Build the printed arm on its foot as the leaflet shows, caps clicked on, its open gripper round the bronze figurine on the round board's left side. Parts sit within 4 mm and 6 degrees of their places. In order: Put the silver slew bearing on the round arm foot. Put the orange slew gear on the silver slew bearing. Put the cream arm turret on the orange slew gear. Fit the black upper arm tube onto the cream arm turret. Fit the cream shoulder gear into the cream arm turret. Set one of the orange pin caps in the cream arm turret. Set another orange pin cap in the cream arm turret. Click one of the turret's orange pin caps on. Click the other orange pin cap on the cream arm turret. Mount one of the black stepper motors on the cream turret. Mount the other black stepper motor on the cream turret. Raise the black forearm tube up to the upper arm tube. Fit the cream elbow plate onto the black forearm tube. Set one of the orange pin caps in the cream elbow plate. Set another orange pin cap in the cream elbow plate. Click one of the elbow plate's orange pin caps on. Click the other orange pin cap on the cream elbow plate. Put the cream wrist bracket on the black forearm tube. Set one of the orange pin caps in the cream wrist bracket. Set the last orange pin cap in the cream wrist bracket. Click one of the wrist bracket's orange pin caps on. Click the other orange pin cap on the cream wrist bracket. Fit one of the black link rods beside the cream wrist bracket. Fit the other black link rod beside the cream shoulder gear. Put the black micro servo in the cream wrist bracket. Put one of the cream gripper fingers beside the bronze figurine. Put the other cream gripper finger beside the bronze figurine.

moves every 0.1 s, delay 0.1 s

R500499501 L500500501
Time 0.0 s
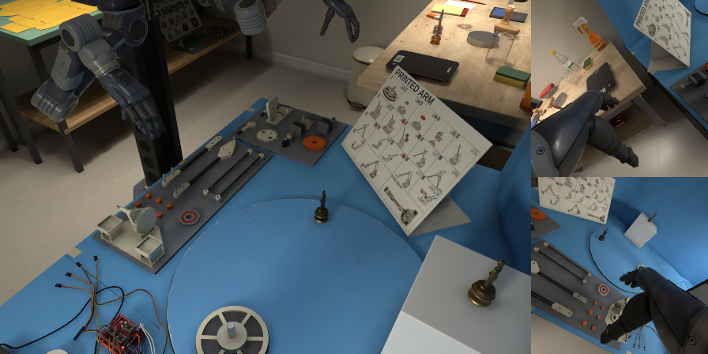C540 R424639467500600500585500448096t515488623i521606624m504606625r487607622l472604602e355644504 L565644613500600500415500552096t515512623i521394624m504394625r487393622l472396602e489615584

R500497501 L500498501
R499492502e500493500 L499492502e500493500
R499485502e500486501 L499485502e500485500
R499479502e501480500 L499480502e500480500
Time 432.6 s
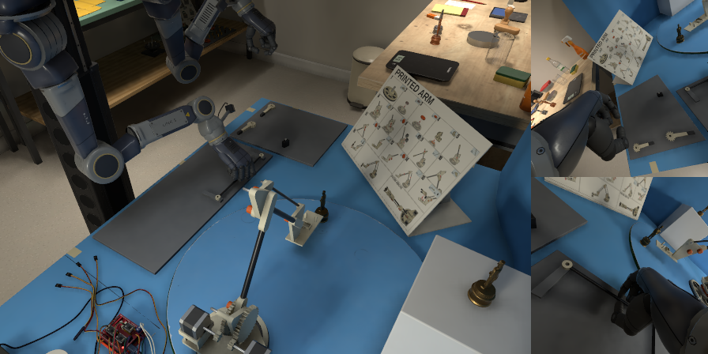C540 R481701486500600499584499446000t517536606i519556608m506543574r490540566l479539560e399653447 L498641568500600500408500540007t517469606i518437608m507456574r490459566l478461560e432652573

Rt500501500i500495499
Rt500498499i500498498
Rt501501498i501497497m500500498r500500498l500501498
Rt501503497i501496497m500500497r500500497l501500497
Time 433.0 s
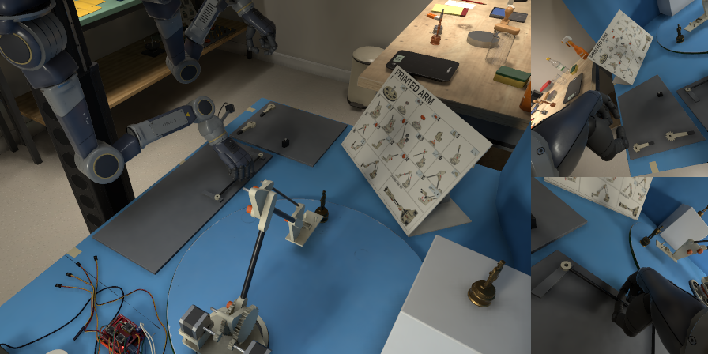C540 R481701486500600499584499446000t517535606i519553607m506543574r490540566l479539559e399653447 L498641568500600500408500540007t517469606i518437608m507456574r490459566l478461560e432652573

R499498499i501497499m500500497
R499496499t500504499i500497499m500500497r500500497l501501497
R499494500i500497499m500500497r500500497l501500497
R499492500i500496499m500500497
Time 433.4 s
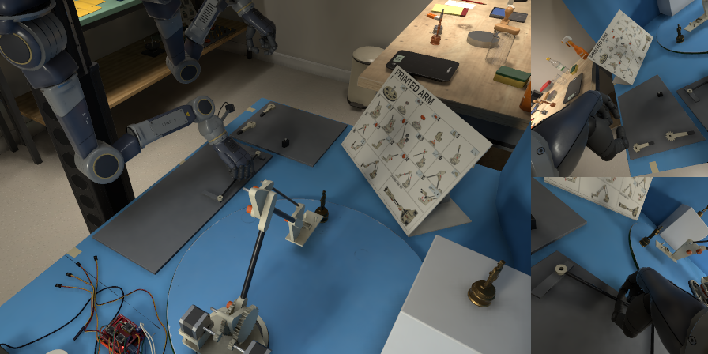C540 R481700486500600499584499446000t517536605i519553607m506543570r490540562l479540555e399653447 L498641568500600500408500540007t517469606i518437608m507456574r490459566l478461560e432652573

R499488500t501504499m500500497r500500497l500500498
R499484500i501496498m500500497l500500498
R499480500500501501500t501505498i501496498m500500497r500501497
R499478500m500500497l500501498e510497497
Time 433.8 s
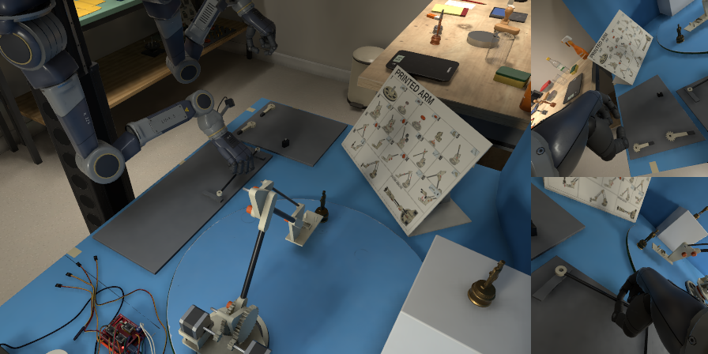C540 R481693486500600500584500446000t518537606i519552608m507544566r490540559l479540553e401653447 L497641568500600500408500540007t517469606i518437608m507456574r490459566l478461560e432652573

R500481499500500500500e508498497
R499487499m500501498r499501498e504499498
hold
R499498500i501495497m500501499l500501499
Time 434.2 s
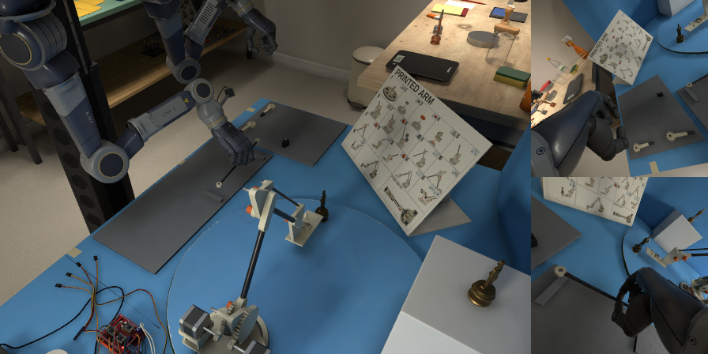C540 R481687486500600500584500446000t518537606i519552608m507544563r490542557l479541551e403652446 L498641568500600500408500540007t517469606i518437608m507456574r490459566l478461560e432652573

hold
Rr500502499
hold
Re494502506
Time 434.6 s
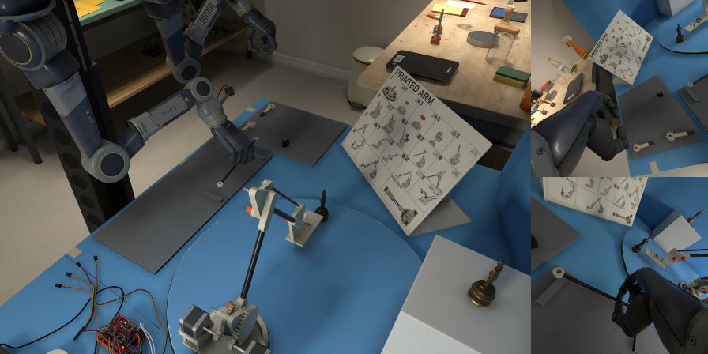C540 R481687486500600499584500446000t518537606i520552608m507545563r490543556l478542551e403652446 L498641568500600500408500540007t517469606i518437608m507456574r490459566l478461560e432652573

Re489504512
Re489504513
Re490503512
R499499499e491502511
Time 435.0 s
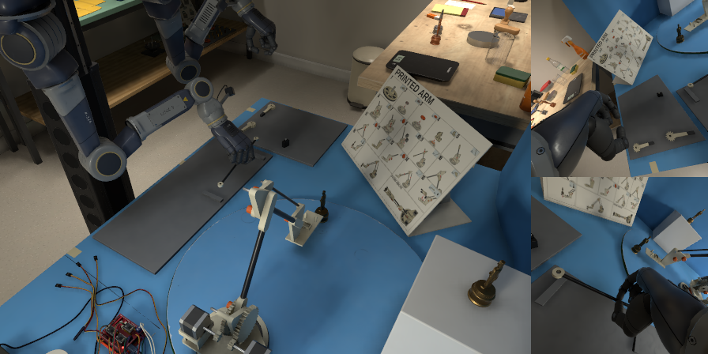C540 R481687486499600500584500446000t518537606i520552608m507545563r490543556l478542551e399654452 L497641568500600500408500540007t517469606i518437608m507456574r490459566l478461560e432652573

Re491502510
Re492502510
Re493501510
Re493501509
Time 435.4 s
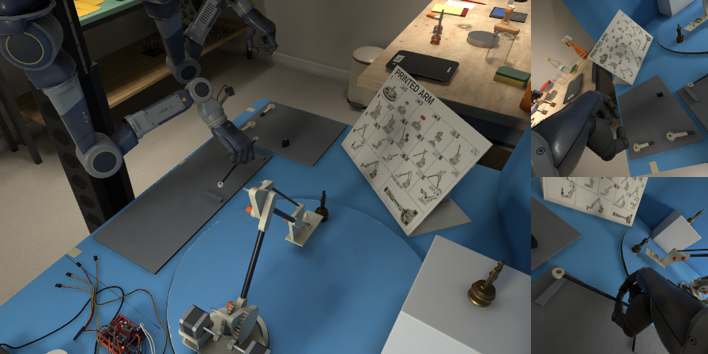C540 R481687486499600500584500446000t518537606i520552608m507545563r490543556l478542551e396654456 L498641568500600500408500540007t517469606i518437608m507456574r490459566l478461560e432652573

Re494501509
Re494501509
Re494500509
Re494500509
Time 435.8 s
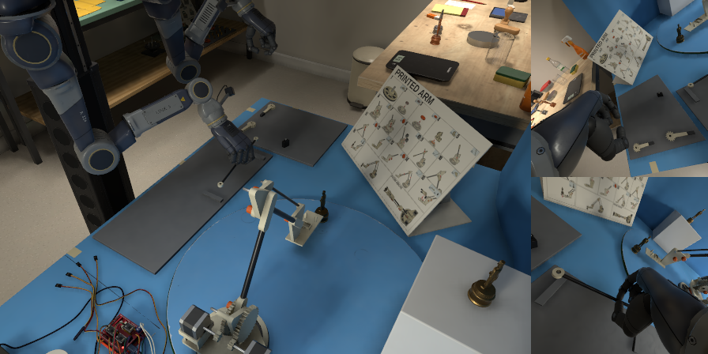C540 R481687486500600500584500446000t518537606i520552608m507545563r490543556l478542551e393655460 L498641568500600500408500540007t517469606i518437608m507456574r490459566l478461560e432652573

Re495500509
Re495499509
Re495499510
R500499499e494499510
